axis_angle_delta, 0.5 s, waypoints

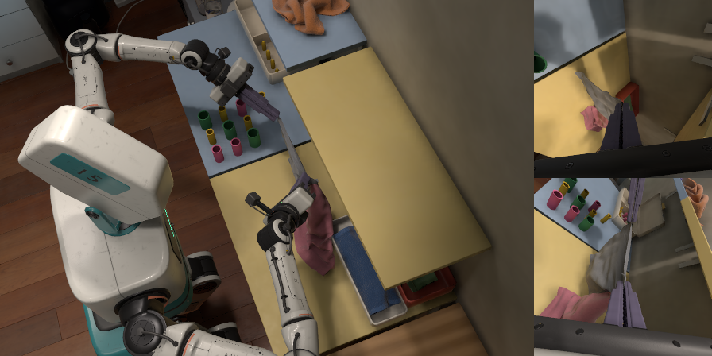R 485 40 222, 51 67 -54, 73 0 69, 3. L 485 253 224, 56 -59 -58, 72 0 69, 2. Base. Camera 267 -600 1515, 9 46 -88, 93 -35 -9

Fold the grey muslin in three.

right position: -3.8 -0.5 -4.3; rotation: -0.02 1.00 0.00 11.3; gripper: 0.0
left position: -3.8 -0.4 -4.3; rotation: 0.11 0.99 0.10 11.7; gripper: 0.0
base: 0.0 0.0 0.0
